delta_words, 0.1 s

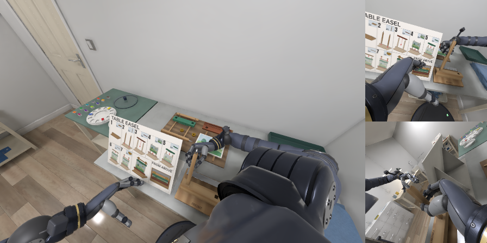R 45 498 251, -41 13 -90, -91 0 41, 11, tips 15 33 124, 24 59 125, 6 59 125, -10 41 57, -21 40 52. L -163 484 110, 77 64 -6, -7 0 -100, 96, tips 15 12 123, 21 -106 124, 4 -106 125, -13 -107 122, -28 -104 102. Base. Head -38 44. Camera 1462, 0 70 72, 100 0 0

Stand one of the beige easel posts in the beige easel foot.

R left 2 up 1 near 1 tipright 1 close 11t502516495i499494498m500492497r500500500l500501499 L right 0 B500500500
